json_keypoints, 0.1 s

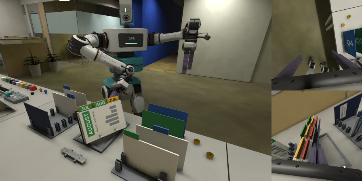R 475 -321 136, 36 -68 -64, -91 -9 -41, 6. L 521 199 301, 0 0 -100, 49 -87 0, 128. Base. Camera 1130 -510 512, -81 45 -38, 48 87 1
{"right": {"points": [432.4, -239.5, 212.8, 486.7, -320.2, 141.3, 463.4, -322.6, 130.9]}, "left": {"points": [521.2, 199.3, 421.0, 557.2, 134.9, 300.9, 485.0, 264.1, 301.2]}, "base": [0.0, 0.0, 0.000]}

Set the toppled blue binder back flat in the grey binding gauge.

{"right": {"points": [419.6, -234.5, 212.8, 479.6, -314.9, 146.1, 461.9, -318.0, 137.0]}, "left": {"points": [520.3, 199.9, 421.3, 556.4, 135.5, 301.3, 484.2, 264.7, 301.4]}, "base": [-0.1, 0.1, 0.000]}
